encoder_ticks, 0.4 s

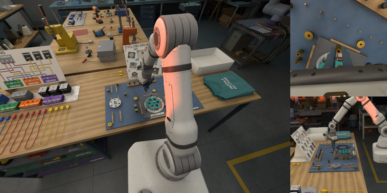R joints -8 30 110 0 39 -30, 556 69 96, 0 0 -100, 61 -79 0, 15. Torso joints 544. Base. Head -6 52. Camera -1 142 708, 61 -7 -79, -11 -99 0
1959,2392,3301,2050,2496,1710,15,544,0,0,2048,1975,2638

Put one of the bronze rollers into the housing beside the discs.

2054,2294,3442,2052,2453,1619,0,544,0,0,2048,1974,2638
